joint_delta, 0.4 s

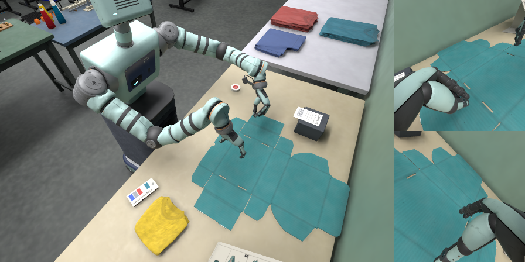R joints 66 6 -9 81 52 -131 77, 628 -67 894, -14 4 -99, 99 -7 -14, 81, tips 13 -10 103, 18 88 105, 3 90 105. L joints 62 49 -33 84 94 -72 53, 638 156 887, -13 -48 -87, -98 20 4, 0, tips 12 -35 104, 18 -42 105, 3 -41 104. Torso joints 174. Base. Camera 774 -498 1579, -36 50 -79, 84 54 -4

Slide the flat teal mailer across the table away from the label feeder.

R561573321441477706495500t500500500i500501500m500500500 L558438510358494533430500t501497499i499503499m500501500 T498 B500500500
